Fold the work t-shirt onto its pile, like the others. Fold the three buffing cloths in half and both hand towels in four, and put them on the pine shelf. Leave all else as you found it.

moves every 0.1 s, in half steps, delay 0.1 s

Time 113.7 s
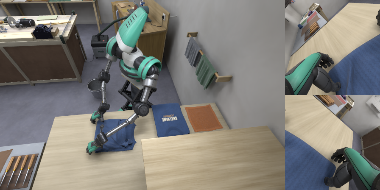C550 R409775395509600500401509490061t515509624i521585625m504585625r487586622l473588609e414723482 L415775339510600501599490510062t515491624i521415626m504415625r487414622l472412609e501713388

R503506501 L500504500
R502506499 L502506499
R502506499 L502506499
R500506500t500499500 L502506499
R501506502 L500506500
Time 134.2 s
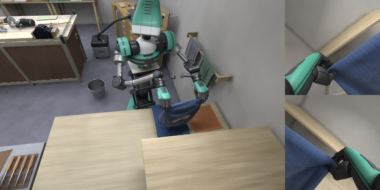C550 R543690376509592463523462410002t522543622i521563626m504558625r488553622l472555609e459694436 L599690388510592463478538590005t513459622i521440625m504438626r487442622l472443609e613698497

R504500455498506501500 L507498448498504501500t505476489
R504500455500504500500 L507498448497506499500
R505498453499504498500m501493497 L508498447497506499500
R505498453499506498500 L510496446497504499500
R505498453499506498500 L508496447498504501500
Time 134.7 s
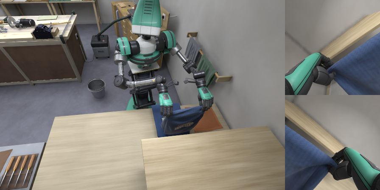C550 R545690363508592462519461410002t522543622i521563626m504558625r488553622l472555609e464690434 L601690374507592462482539591005t513459622i521439625m504438626r487442622l472443609e608693488

R504498452499506498500 L508498447500504500500r500503499
R504500452 L508502447499504498500
R504512452 L507512448
R504520455 L505520453
R503520465 L506520465
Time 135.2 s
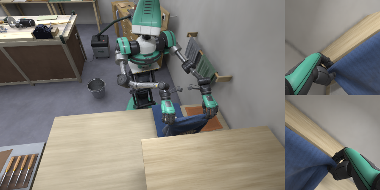C550 R546691350507592462515461409003t521543622i521563626m504558625r488553622l472555609e471685433 L603691359506592462486538591005t513459622i521439625m504438626r487442622l472443609e600685479

R504514476 L505514475
R502508489
L502500499
hold
hold
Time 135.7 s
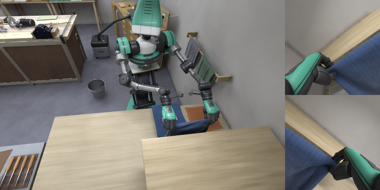C550 R547695344507592462515461409003t521543622i521563626m504558625r488553622l472555609e473684434 L603694353506592462486539591005t513459622i521439625m504438626r487442622l472443609e596682475

hold
hold
R499506503 L499506503
R501514504 L499516506
R498524508499502503500 L499526510
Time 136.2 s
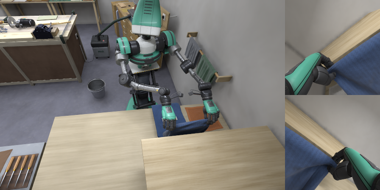C550 R547695344507592462515461409003t521543622i521563626m504558625r488553622l472555609e473685434 L603695353506592462486539591005t513459622i521439625m504438626r487442622l472443609e596682476

R497530514 L500532514
R496532524503500501500e482518502 L498530523501500502500
R495524529504500499500 L495524529504500502500
R493518533 L494518535
R495514537504500502500 L495514537503500501500e525522527
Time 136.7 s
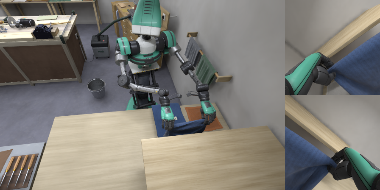C550 R547703349506593463514462408003t521543622i521563626m504558625r488553622l472555609e470689435 L603703358506593463485538591005t513459622i521439625m504438626r487442622l472443609e599690480

R495514537506500501500 L495514537506500501500
R495514537506500501500 L495516537506500501500
R495518537506500501500 L494518535506500501500
R494520535506500501500 L494518535506500501500
R495522532506500501500 L493520533506500501500
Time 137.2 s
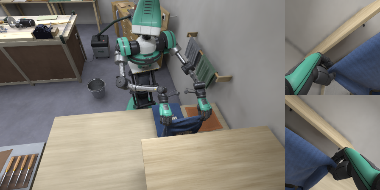C550 R545707359505594466515466407003t521542622i521562626m504558625r488553622l472555609e466694436 L601707368505594466485535593005t513459623i521439625m504438626r487442622l472443609e605696487

R495520532506500501500 L495522532507500500500
R495522532507500500500 L496522531507500500500
R495522529507500500500 L496524531507500503500m500509496
R495524529506500501500 L494524530507500503500
R495524532506500501500t498522490 L494524530506500501500
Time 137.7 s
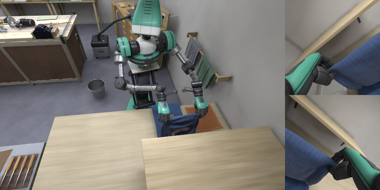C550 R544713368504596471515471405003t521542622i521562626m504558625r488553622l472555609e462699438 L600714377504596471484529594005t513459623i521440625m504438625r487442622l472443609e607701494

R495526532507500503500 L495524529506500501500
R495524529506500501500e489508505 L495524529506502501500
R495524529506500501500 L496524531506500501500
R495524529506500501500i499479492r500499500 L495524529506500501500
R496526531506500501500 L495526529506500501500
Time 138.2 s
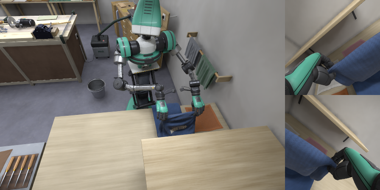C550 R542720376503597476515476404003t521542622i521563626m504558625r488553622l472555609e459703441 L598721385503597476484524596005t513459623i521440625m504439625r487443622l472443609e610705500

R495526529506500501500t497523489l501499500 L495526529506500501500
R495526529506500501500t497523489 L495526529506500501500
R495526529506500501500 L495526529504500499500
R496526527504500499500m500492496 L495528529504500499500
R496528527504500499500 L494526528506500501500
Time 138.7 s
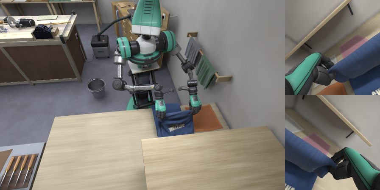C550 R541728384502598481515481403003t522542622i523562626m504558625r488552622l473554609e457707444 L597728393503598480484520597005t513460623i521440625m504439625r487443622l472443609e611708507

R494528528506500501500 L496526527506500501500
R496526527506500501500 L496526527506500501500
R498520523 L497522521
R498516516503500501500 L498516516503500501500
R498508508 L498508508
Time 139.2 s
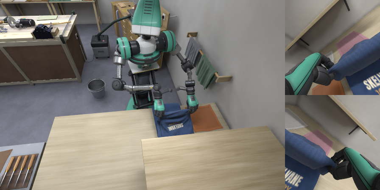C550 R540735392502599485515484402003t522542622i523562626m504558625r488552622l473554609e454711447 L596735400502599484484516597005t513460623i521440625m504439625r487443622l472443609e612710512

hold
hold
hold
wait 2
R497502507 L496502505503500501500
R493508514 L492508510
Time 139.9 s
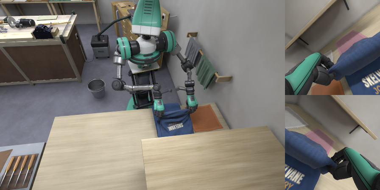C550 R540736393502599485515485402003t522542622i523562626m504558625r488552622l473554609e454711447 L596737402502599485484515598005t513460623i521440625m504439625r487443622l472443609e612711513

R487514523503500501500 L489516517503500501500
R484516530506500501500e480506506 L488520522504500499500
R484516534506498501500 L487520523506500501500e506502513
R486518533506498501500 L487520523506500501500
R486520530506500501500 L488520522506500501500
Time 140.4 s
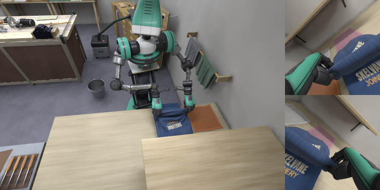C550 R536740400501599489516488402003t522542622i523562626m504558625r488552622l473554609e450713449 L593741407501599489484511598005t513460623i521440625m504439625r487443622l472443609e613712516

R488520532506500501500 L488522522506500501500
R488520532504500499500 L489522524506500501500
R488522532506500501500 L490520525504500499500
R490522533506500501500 L490522525506500501500
R491522534507500500500 L492524524507500500500
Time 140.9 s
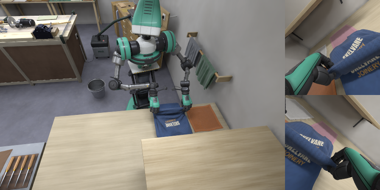C550 R533746409501600493516493401003t522542623i523562626m504557625r488552622l473554609e445716453 L589747413501600493484507599005t513460623i521440625m504439625r487443622l472443609e613713520

R492522532507500500500 L494522523507500500500
R494524530508500502500 L495522525508500502500
R494524530508498502500 L495522525508500502500
R495524532510498501500 L495522525510500501500
R494524530510500501500e493504507 L495522525510500501500
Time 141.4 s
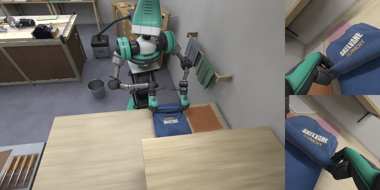C550 R531753418500600500516500401003t522542623i523562626m504557625r488552622l473554609e443719457 L588754420500600501484499599005t513460623i521440625m504439625r487443622l472443609e613714524

R494526530508500502500e493504507 L495522525508500502500
R495526529508500502500 L495524525508500502500
R497524528508500502500 L495522525508500502500
R496520524508500502500 L496516519507500500500
R497516517 L497512514506500501500
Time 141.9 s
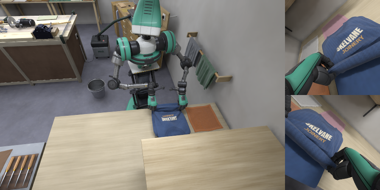C550 R529760426499600508516508402003t522541623i523562626m504557625r488552622l473554609e441721460 L586760427499600508484491598005t513460623i521441625m504439625r487443622l472443609e614715527

R498508508503500501500 L500508507
hold
hold
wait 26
R502502503499500498500m501493497 L502502503499500498500
R504506507497500499500 L504504507497500499500
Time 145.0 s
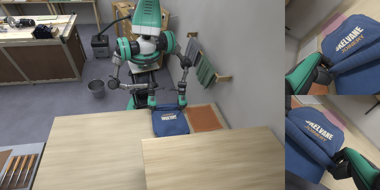C550 R529761427498600510516510402003t522541623i523562626m504557625r488552622l473554609e441721461 L586761428498599510485490598005t513460623i521441625m504439625r487443622l472443609e614715528

R507508510496500501500 L507506510496500501500
R510510512494500499500 L510508512494500499500
R512512514494500499500 L512510514493500497500t505474488
R512512514494498499500 L512510514494500499500
R512512514494498499500 L512512514494500499500
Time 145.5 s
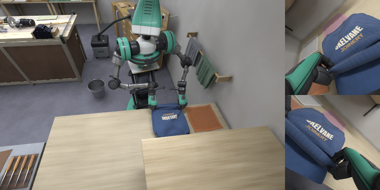C550 R531763430499600505515505401003t522541623i523562626m504557625r488552622l473554609e442723462 L588763431500600505485495599005t513460623i521441625m504439625r487443622l472443609e615714532

R512514514494500499500 L510510512493500500500
R510514512494500499500 L509510511494498499500
R509512511 L508510509497498499500
hold
L504504502i499515494
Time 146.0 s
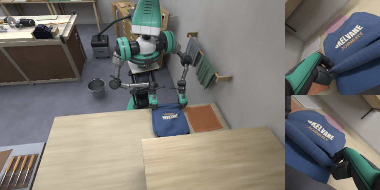C550 R533765432501600499516499401004t522540623i523562626m504556624r488552622l473554609e443724464 L590765433500600500484500599006t513461623i521441625m504439625r487443622l472443609e616713538

hold
hold
R502500499500500500500 L502500499500500500500
hold
hold
L501502502
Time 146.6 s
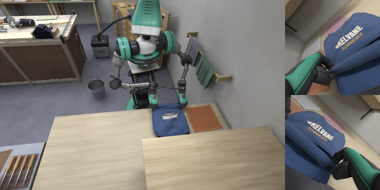C550 R534765432501600498515498401003t522541623i523562626m504556625r488552622l473554609e444724464 L591765433500600499485501599006t513461623i520441625m504439625r487443622l472443609e616713538

hold
R500500500 L502500499
L502500499
R500502500500500500500
hold
R501504502t497522490i497481494 L501502502t505475488
R502510506503498501500t496519492i497483494m500495498 L502504503t505475489i500514495
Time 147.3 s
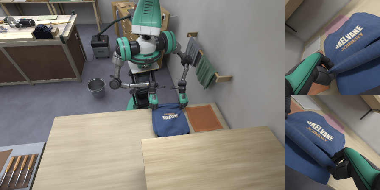C550 R534765432501600498515498401003t522541623i523562626m504556625r488552622l473554609e443724464 L590765433500600499485501599006t513461623i520441625m504439625r487443622l472443609e616713538

R501514509t496518492i498484494 L503506505t505479491i500512496m501507498
R498512508501500502500t496512496i500488496m500498499r500502500l500502500 L503506505t504484494i500510497m501506498
R497510507499500503500t495500499i501495498m500502500r500507500l500506500 L502504503497500499500t504486495i500509498m500505499
R499508506t495494501i500498499m500504501r500508500l499508500 L502502503t503491497i500506498m500504499r501500500l500498500
R499508506498500501500t495494500i500499499m500505501r500507500l500506500 L501502504497500499500t502501500i500500499m499500500r501496500l500494500
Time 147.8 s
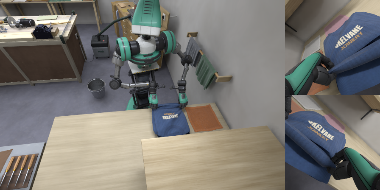C550 R534765433501600498516497401006t520538624i521562626m504557624r488555622l473556609e443724464 L591766434500600498485502599007t513462624i521441625m504439625r487443622l472443609e616713539

R499508506t496493500i500501499m500507501r500506500l500506500 Lt501507500i500496500m500498500r500494500l500494500
L501500502497500499500t501505500i500497500r500495499l500494500
R499506503498500501500t498494499i500502499m500506500r500504500l500505500 L501500502t501507500i500494501m500495500r500494499l500494500
R499506506t499495500i500503500m500505500r500504500l500504500 L501500502497500499500m500496500r500496500
Rt501497500i500505500m500506500r500504500l500505500 L501498502t500507500i500493500m500493500r500495500l500495500
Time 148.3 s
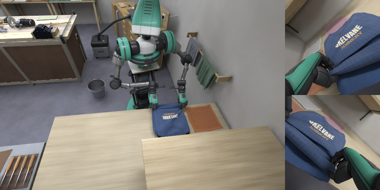C550 R534766434501600495516495401022t514528624i521564625m504565625r488564622l473566609e443725465 L591766435501600496485504599019t515470624i521437625m504436625r488436621l472435609e617713541

R499504503498498501500t502498500i500506500m500507500r500505500l500505500 L499498503497500499500t500503500i500494500
R499504503497498499500t502498500i500506500m500507500r500504500l500504500 L499500503t500503500i500493500m500495500r500495500l500495500
R499504503t501496500i500507501m500507500r500505500l500505500 L499502503497500499500t500502500i500497500m500498500l500496500
R498504501498500501500i500507501m500502500 L499500503t500504500i500498500m500497500r500495500l500495500
R498504501498500501500t500495500i501509501m500502500r500505500l500505500 L499500503497500499500i500499500l500496500
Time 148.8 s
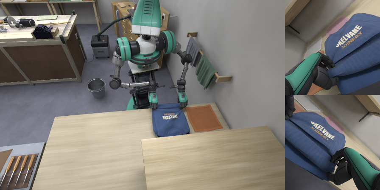C550 R534766435501600493516493402035t515523624i521571624m504574625r488571622l472573609e443725466 L591766436502600494485507599033t515476624i521427626m504429625r487429621l472428609e617712543

R499504503i501509500 L501500502496500501500t500504500i500497500m500496500r500496500l500496500
R498504501497500499500t500496500i501510500r500504500l500504500 Lt500503500
R500502500m500501500r500502500 L500500500t500504500i500497500m500497500r500497500l500497500
Ri500506501 L500500500
R499502498i500504501
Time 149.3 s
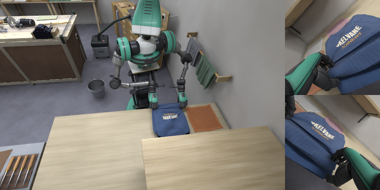C550 R534766436501600491517491402046t515517624i521579625m504577625r488577622l472579609e443725466 L591766436502600491485509598042t515482624i521424626m504424625r487424621l472422610e617712544

Ri500502501
Ri500501500
Ri500500501m500499500
hold
Ri500499500
Ri500499500
hold
Rm500501500r500501500 L498498501i500499500m500499500r500499500l500499500
R499500503504502502500i500499500 L497498507503500501500
R500498507508502502500t500498500i500500499m500502500r500502500l500502500 L496498512507498500500t500501500i500498500m500498500r500498500l500498500
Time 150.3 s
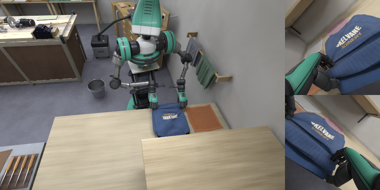C550 R534766435501600491516491402046t515517624i521579626m504577625r487578622l472580609e443725466 L591766436501600491485509598045t515484624i521423626m504423625r487423621l472420610e617712544

R499496510514500503500m500501500 L495496518511498502500
R500492514517500503500t500498500i500501500m500501500r500502500l500502500 L493494522514500503500t500502500m500498500r500498500l500498500
R501492516516502502500 L495494525516500502500i500499500
R500492519516500502500i500499500 L495496525516500502500
R499494520513500501500 L493496526511500502500
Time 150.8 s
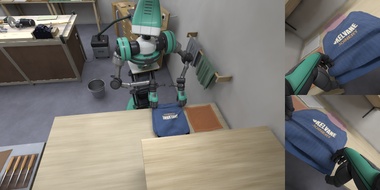C550 R534765439499600503515503401050t515515624i521581626m504579625r487580622l472582609e444726466 L589764442500600503484497599050t515485624i521421626m504420625r487420621l472418610e618710544

R500496522510500501500 L494496528510500501500
R499496524508500502500 L494496528510500501500
R499494524508500502500 L496496527508500502500
R500492522508500502500i500498500e503500498 L495494525508500502500
R499488517507500500500 L495488522508500502500
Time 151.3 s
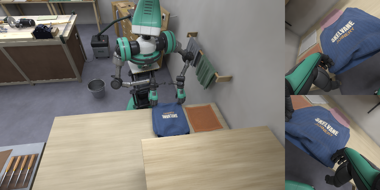C550 R533763446498599512515512402050t515515624i521580625m504579625r487580622l472582609e445727468 L588763450498599511484488598050t515485624i521421626m504420625r487420621l472418610e620708546

R499480513 L497480517
R498476508503500501500i500500501 L496476512
R499474506i500501500 L497474507
R499474503 L498474504
R500478500 L498478501
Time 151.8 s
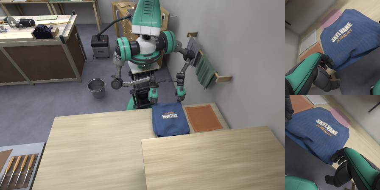C550 R533758449498599515515515402049t515515624i521579626m504579625r487580622l472582609e446727467 L587757453498599514484486598050t515485624i521421626m504420625r487420621l472418610e622705547

R500484500 L498484501
hold
L500496500
R500500500
hold
R501496497t500499500m500501500 L501496497t500501500
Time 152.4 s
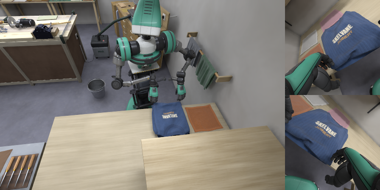C550 R533755449498599515515515402050t515515624i521579625m504579625r487580622l472582609e447726466 L587755454498599514484486598050t515485624i521421626m504420625r487420621l472418610e623704547

R500486486496500501500 L503486491497500499500
R501472468493498500500t500498500i500502500m500502500r500501500l500502500 L506474480494498499500t500502500i500499500m500499500r500498500l500499500
R502458448489496498500m500501500 L507458467490496499500
R503450436488496496500t500498500i500502500m500502500r500502500l500502500 L509450456487496499500t500502500i500498500m500498500r500498500l500498500
R504452426486496497500r500502500e502474463 L511452447486496497500i500498500
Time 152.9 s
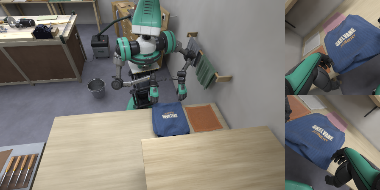C550 R533749442498599510517510402052t515513624i521581625m504581625r487581622l472583609e448725463 L588749449498599510482490598052t515487624i521420626m504420625r487419621l472417610e623704545

R505460420484496498500i500501500l500501500e500474464 L510462443486496497500i500498500r500499500
R507472416486494497500t500499500e499476469 L509474437486496497500m500499500
R509484415488494496500e498480475 L508484432488494496500
R510490412488494496500e499480477 L509490430488494496500
R510492412489494498500 L509492430489494498500
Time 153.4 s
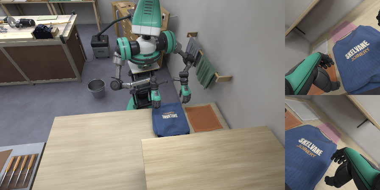C550 R536740420500600498522498402055t515512624i521582625m504582625r487582621l472585609e448718454 L591740432501600498478502598055t515488624i521418626m504418625r487418621l472416610e620709534

R508492411489494498500 L509494427489492498500
R511494411489494495500 L508494425489492498500
R511496411489494495500 L510496424489494498500
R511496411489492498500 L511496421489494498500
R512498413489492498500e515478478 L511498421488494496500
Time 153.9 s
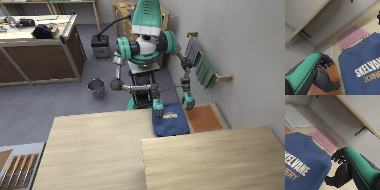C550 R539739395503599489527488404055t515511624i521582625m504582625r487582621l472585609e450713449 L593739412503599489472511595055t515488624i521418626m504418625r487418621l472416610e613713519

R513498417491494497500e516478480 L510498424489494498500
R511498433492496496500 L507498438492494498500
R508500454493498497500 L505498456493496497500
R505500478 L503500479
hold
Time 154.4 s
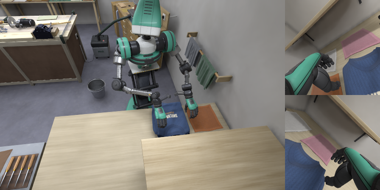C550 R542738375506598482532481407055t515511624i521582625m504582625r487582621l472585609e455708444 L596738393506598482468519593055t515488624i521418626m504418625r487418621l472416610e607712506

hold
hold
hold
B504502498
B510505495
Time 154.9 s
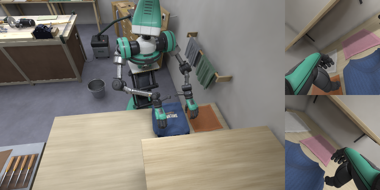C550 R543738374506598481532480407055t515511624i521582625m504582625r487582621l472585609e455708444 L596738393507598481468520593055t515488624i521418626m504418625r487418621l472416610e607713506

R502502496 B516509491
B521512488
B526515485
B531517483
B535518481
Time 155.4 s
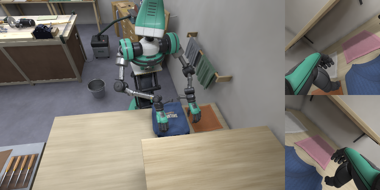C550 R545738366505598481528480406055t515511624i521582625m504582625r487582621l472585609e460708439 L599738382506598481472520594055t515488624i521418626m504418625r487418621l472416610e614713495

B537519479
B537520478
R500500500 B538521479
B537520480
B534519480
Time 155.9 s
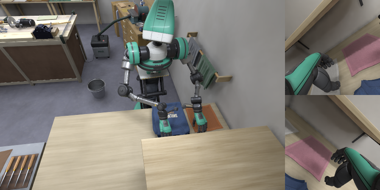C550 R549738348504598481521480404055t515511624i521582625m504582625r487582621l472585609e470708427 L604738360504598481479520596055t515488624i521418626m504418625r487418621l472416610e627713471

B531517482
B527515485
B522512488
B516509491
B510505494
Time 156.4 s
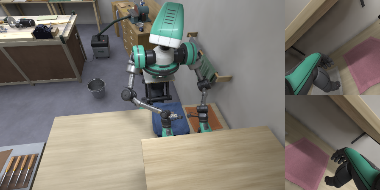C550 R551739333502598481515480403055t515511624i521582625m504582625r487582621l472585609e477708417 L607739341503598481485520597055t515488624i521418626m504418625r487418621l472416610e637713451

hold
hold
hold
hold
hold
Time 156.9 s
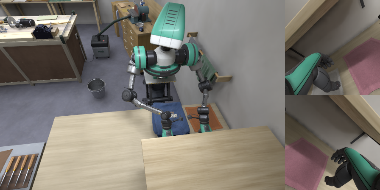C550 R550738331502598480514480403055t515511624i521582625m504582625r487582621l472585609e478708416 L606738339503598480486520597055t515488624i521418626m504418625r487418621l472416610e638713448

hold
hold
hold
R498500501 L498500501
R500512500e511528510 L500512500e489522502
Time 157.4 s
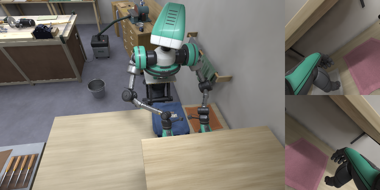C550 R551738331502598480514480403055t515511624i521582625m504582625r487582621l472585609e478708416 L606738339503598480486520597055t515488624i521418626m504418625r487418621l472416610e638713448

R500532500e523560516 L500532500e481550503
R501550502e526578519 L500548500e478568503
R502554499e525578517 L500554500e478570503
R500550500500500500500e523572513 L500550500500500500500e482564502
R500542500e519566511 L500542500e484560498
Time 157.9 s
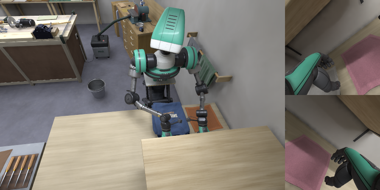C550 R551748331502598481514480403055t515511624i521582625m504582625r487582621l472585609e483723420 L606748339503598481486519597055t515488624i521418626m504418625r487418621l472416610e633725449

R501536502e521564510 L500536500e484558498
R501530502e523562509 L500530500e483556497
R500516500e523554506 L500514500e484550494
R500502500e520530506 Le488528496
L500496500
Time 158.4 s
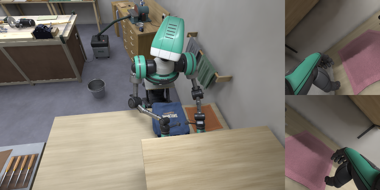C550 R551757331503598481514481403055t515511624i521582625m504582625r487582621l472585609e489740423 L606758339503598481486519597055t515488624i521418626m504418625r487418621l472416610e629741449

hold
L499502503
hold
R498504494 L498502494
R496504483503500501500e497490488 L496504483502500499500
